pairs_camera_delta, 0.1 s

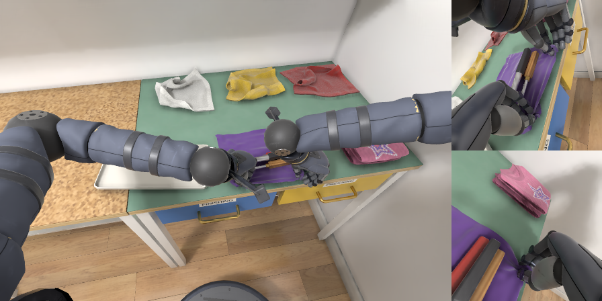R 215 65 614, 1 61 79, 98 -16 11, 0, tips 15 37 125, 22 50 125, 4 48 125, -12 47 122, -28 49 109. L 46 86 597, 1 61 79, -58 65 -49, 0, tips 17 -44 124, 21 -60 126, 3 -50 127, -13 -47 121, -28 -50 109. Base. Head 5 52. Camera 1343, 0 -62 -79

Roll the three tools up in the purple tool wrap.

R: position x=-1 y=-4 z=-7 rotation rx=+0.1 ry=+0.1 rz=-0.1 thumb thumb_x=+2 thumb_y=+23 thumb_z=-9 index index_x=-2 index_y=-10 index_z=-4 middle middle_x=+1 middle_y=-6 middle_z=-4 ring ring_x=+0 ring_y=+0 ring_z=+0 little little_x=+0 little_y=+1 little_z=+0 | L: position x=+0 y=-4 z=-5 thumb thumb_x=+0 thumb_y=-19 thumb_z=-9 index index_x=-1 index_y=+12 index_z=-4 middle middle_x=+1 middle_y=+8 middle_z=-4 ring ring_x=+0 ring_y=+0 ring_z=+0 little little_x=+0 little_y=+0 little_z=+1 | base forward=+0 left=+0 turn_left=+0.0
